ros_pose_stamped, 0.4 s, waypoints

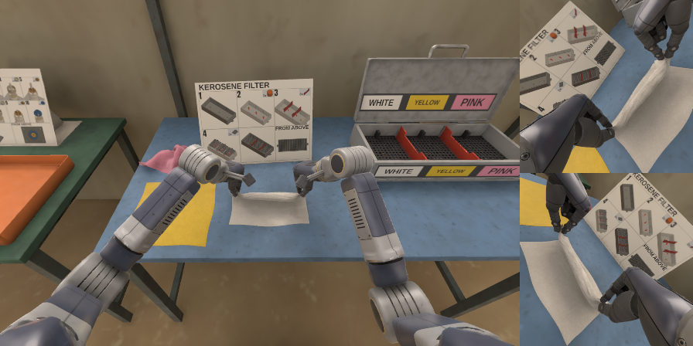R 578 -128 71, 0 0 -100, 88 48 0, 0, tips 14 38 125, 17 52 126, 6 45 63, -10 43 56, -22 41 51. L 580 72 69, 0 0 -100, -93 37 0, 0, tips 15 -39 125, 16 -53 126, 7 -45 63, -10 -43 56, -22 -42 51. Base. Head 0 45. Camera 116 0 616, 70 0 -71, 0 -100 0
right_pose: {position: {x: 0.5776, y: -0.1279, z: 0.0707}, orientation: {x: -0.511, y: -0.859, z: -0.002, w: 0.001}}
right_gripper: {position: 0.0000}
right_thumb: {thumb_x: 0.0145, thumb_y: 0.0376, thumb_z: 0.1249}
right_index: {index_x: 0.0166, index_y: 0.0516, index_z: 0.1256}
right_middle: {middle_x: 0.0062, middle_y: 0.0451, middle_z: 0.0625}
right_ring: {ring_x: -0.0104, ring_y: 0.0430, ring_z: 0.0558}
right_little: {little_x: -0.0219, little_y: 0.0415, little_z: 0.0512}
left_pose: {position: {x: 0.5799, y: 0.0717, z: 0.0693}, orientation: {x: -0.563, y: 0.827, z: 0.000, w: 0.000}}
left_gripper: {position: 0.0000}
left_thumb: {thumb_x: 0.0151, thumb_y: -0.0388, thumb_z: 0.1254}
left_index: {index_x: 0.0165, index_y: -0.0526, index_z: 0.1259}
left_middle: {middle_x: 0.0067, middle_y: -0.0448, middle_z: 0.0629}
left_ring: {ring_x: -0.0099, ring_y: -0.0434, ring_z: 0.0555}
left_little: {little_x: -0.0219, little_y: -0.0419, little_z: 0.0508}
base: {forward: 0.0000, left: 0.0000, turn_left: 0.000}
head: {pan: -0.002, tilt: 0.786}

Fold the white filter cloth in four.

right_pose: {position: {x: 0.5796, y: -0.1280, z: 0.0740}, orientation: {x: -0.511, y: -0.859, z: -0.003, w: 0.000}}
right_thumb: {thumb_x: 0.0176, thumb_y: 0.0617, thumb_z: 0.1149}
right_index: {index_x: 0.0214, index_y: 0.0279, index_z: 0.1150}
right_middle: {middle_x: 0.0062, middle_y: 0.0448, middle_z: 0.0631}
right_ring: {ring_x: -0.0106, ring_y: 0.0434, ring_z: 0.0555}
right_little: {little_x: -0.0214, little_y: 0.0413, little_z: 0.0515}
left_pose: {position: {x: 0.5820, y: 0.0716, z: 0.0729}, orientation: {x: -0.563, y: 0.827, z: 0.000, w: 0.001}}
left_thumb: {thumb_x: 0.0172, thumb_y: -0.0649, thumb_z: 0.1148}
left_index: {index_x: 0.0210, index_y: -0.0272, index_z: 0.1135}
left_middle: {middle_x: 0.0067, middle_y: -0.0449, middle_z: 0.0629}
left_ring: {ring_x: -0.0100, ring_y: -0.0437, ring_z: 0.0553}
left_little: {little_x: -0.0215, little_y: -0.0419, little_z: 0.0509}
base: {forward: 0.0000, left: -0.0002, turn_left: 0.000}
